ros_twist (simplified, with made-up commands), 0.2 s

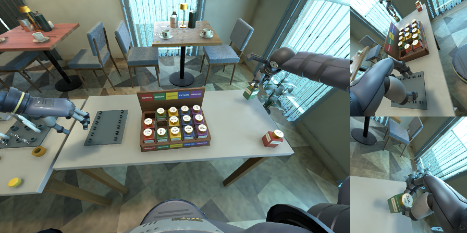R 653 -473 122, 0 0 -100, 85 -52 0, 29, tips 15 23 124, 23 67 125, 7 68 125, -9 40 59, -21 40 53. L 412 316 174, 0 0 -100, -36 93 0, 42, tips 15 -18 125, 24 -75 125, 7 -76 126, -10 -40 66, -21 -39 60. Base. Head -5 51. Camera 127 -7 552, 63 -5 -78, -9 -100 0

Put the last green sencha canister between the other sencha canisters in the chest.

right_twist: {linear: {x: -0.128, y: 0.167, z: 0.094}, angular: {x: -0.01, y: -0.01, z: -0.12}}
right_gripper: {position: 0.015}
right_thumb: {thumb_x: 0.000, thumb_y: 0.000, thumb_z: 0.000}
right_index: {index_x: 0.000, index_y: 0.000, index_z: 0.000}
right_middle: {middle_x: 0.000, middle_y: 0.000, middle_z: 0.000}
right_ring: {ring_x: 0.000, ring_y: 0.005, ring_z: -0.003}
right_little: {little_x: -0.002, little_y: 0.006, little_z: -0.005}
left_twist: {linear: {x: 0.000, y: 0.000, z: 0.000}, angular: {x: 0.00, y: 0.00, z: 0.00}}
left_gripper: {position: 0.042}
left_thumb: {thumb_x: 0.000, thumb_y: 0.000, thumb_z: 0.000}
left_index: {index_x: 0.000, index_y: 0.000, index_z: 0.000}
left_middle: {middle_x: 0.000, middle_y: 0.000, middle_z: 0.000}
left_ring: {ring_x: 0.000, ring_y: 0.000, ring_z: 0.000}
left_little: {little_x: 0.000, little_y: 0.000, little_z: 0.000}
cmd_vel: {linear: {x: 0.000, y: 0.000}, angular: {z: 0.00}}
head: {pan: 0.00, tilt: 0.00}
